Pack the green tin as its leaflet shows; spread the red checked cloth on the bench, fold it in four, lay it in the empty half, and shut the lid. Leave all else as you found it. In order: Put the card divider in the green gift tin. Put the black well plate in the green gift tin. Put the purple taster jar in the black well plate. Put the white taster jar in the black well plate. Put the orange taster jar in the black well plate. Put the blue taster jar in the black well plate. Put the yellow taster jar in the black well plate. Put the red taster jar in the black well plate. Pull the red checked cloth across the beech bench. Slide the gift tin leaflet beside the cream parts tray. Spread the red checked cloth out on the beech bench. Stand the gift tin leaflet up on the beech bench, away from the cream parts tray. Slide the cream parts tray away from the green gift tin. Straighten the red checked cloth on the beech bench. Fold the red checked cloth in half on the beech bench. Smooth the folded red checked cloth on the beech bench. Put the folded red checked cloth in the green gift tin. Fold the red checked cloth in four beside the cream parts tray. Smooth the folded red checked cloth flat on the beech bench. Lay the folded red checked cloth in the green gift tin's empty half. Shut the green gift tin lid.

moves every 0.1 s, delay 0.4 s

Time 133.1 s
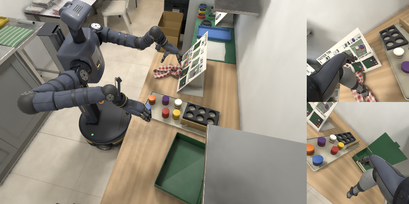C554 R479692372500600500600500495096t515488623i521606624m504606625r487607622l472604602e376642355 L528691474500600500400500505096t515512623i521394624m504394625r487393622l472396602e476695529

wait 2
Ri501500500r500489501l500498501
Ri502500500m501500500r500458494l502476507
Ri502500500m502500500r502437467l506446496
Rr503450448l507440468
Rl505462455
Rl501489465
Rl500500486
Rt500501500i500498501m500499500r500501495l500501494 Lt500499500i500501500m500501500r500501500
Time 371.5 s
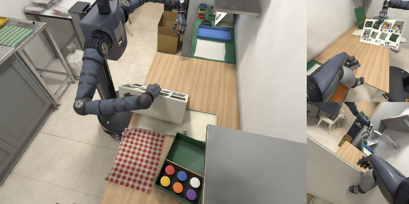C554 R496705414509595530528469591073t515503624i521591625m504591625r488592622l473593608e412679377 L543699571455586477455500589034t515477625i521428626m505428626r488429622l472427609e484658637

Rt500504500i500496500m500496500r500496500l500496501
Rt500505500i500495500m500495500l500495501
Ri500495500m500495500r500495500l500495501
Rt500504500i500495500m500495500r500495500l499499499
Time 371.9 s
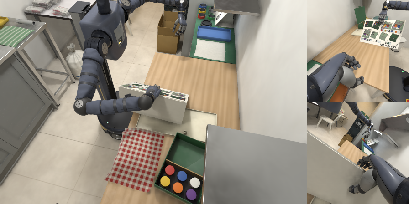C554 R497708415509595530528469591074t515502624i521591625m504591625r488592622l472593608e412679378 L543699571455586477455500589030t515476624i521431626m504431625r488430622l472428609e484658637

Rt500504500i500495500m500495500r500495500l499502499
Rt500504500i500495500m500495500r500495500l499503498
Rt500504500i500501500m500501500r500495500l499504498
Rt500504500i500501500r500495500l499504498
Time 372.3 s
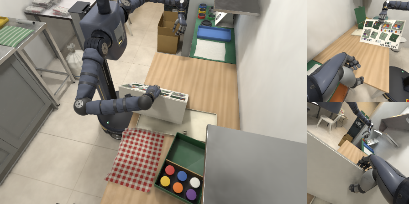C554 R497708415509595530528469591065t515506624i521586625m504586625r488587622l473583611e412679378 L543699571455586477455500589030t515476624i521431626m504431625r488430622l472428609e484658637

Rt500504500m500502500r500495500l499508498
Rt500504500r499500500 L500500500
Rt500501500
Rt501507500i500496500m500498500r500499500
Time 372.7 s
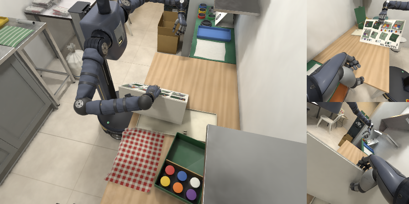C554 R497708415509595530528469591057t515511624i521584625m504584625r488581622l473582611e412679378 L543699571455586477455500589030t515476624i521431626m504431625r488430622l472428609e484658637

hold
Rt500507499i500496500m500497500r500499500
Ri500496500r500498500
Ri500495500
hold
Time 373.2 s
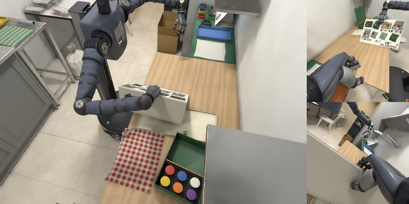C554 R497708415509595530528469591054t515515625i521584625m504584625r487581622l472590609e412679378 L543699571455586477455500589030t515476624i521431626m504431625r488430622l472428609e484658637

hold
Rt500507500
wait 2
R500497503498501501500
R501493505497501501500
R502490507496500501500t501507499m500497500
R502489507496500501500t501506499i500496500m500497500r500499500
R502490506496500501500t500505499i500496500m500496500
R502492505497500501500t500505500r500498500
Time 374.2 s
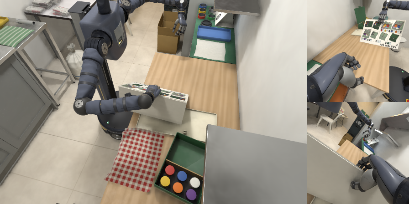C554 R497707416508596528529471591050t515516625i521581626m504582625r487580622l472590609e412679377 L543699571455586477455500589030t515476624i521431626m504431625r488430622l472428609e484658637

R501495504498500501500t500505499i500497499m500497499
Rt500505499i500497499m500497499
Ri500497500m500497500r500498499
R500500500t500503500
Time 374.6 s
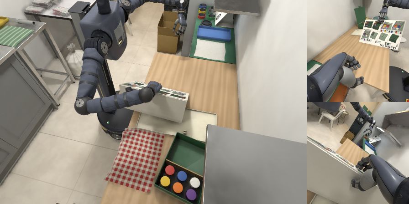C554 R497703418507597522529477593040t515522624i521576626m504578625r487579622l472590609e414677376 L543699571455586477455500589030t515476624i521431626m504431625r488430622l472428609e484658637

Rt500503500r500499500
Rt500504500i500498500m500498500
hold
Rt500503500i500498500m500498500r500499500
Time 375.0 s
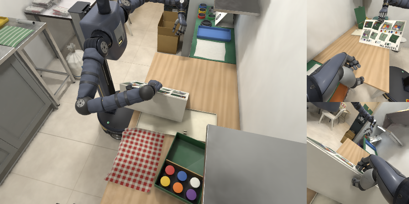C554 R498702419506598521529478593033t515526623i521573625m504575625r487576621l472590609e415676376 L543699571455586477455500589030t515476624i521431626m504431625r488430622l472428609e484658637

Rt500503500i500498500m500498500
Rt500499500i500501500m500501500r500502500
Rt499488501i500510501m500510501r500509500l500502499
Rt499477501i500518501m500517501r500514500l500503499
Rt500477500i500518500m500516500r500513500
hold
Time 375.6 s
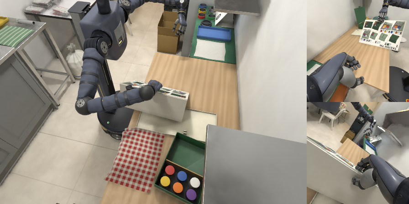C554 R498702419506598521529478593028t516528624i521571625m504572625r487575622l472590609e415677376 L543699571455586477455500589030t515476624i521431626m504431625r488430622l472428609e484658637

hold
hold
Rm500501500
hold
